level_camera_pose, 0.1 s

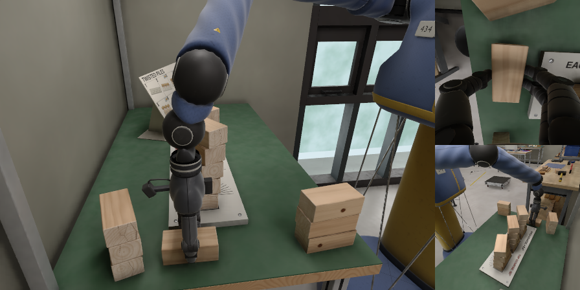R -60 446 455, 0 100 0, -13 0 99, 57, tips 0 -40 177, 15 40 179, -15 39 178. Base. Camera 486, 0 43 90, 100 0 0
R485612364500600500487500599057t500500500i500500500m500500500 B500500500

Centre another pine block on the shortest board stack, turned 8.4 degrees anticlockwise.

R485612364500600500487500599040t500514497i500490498m500489498
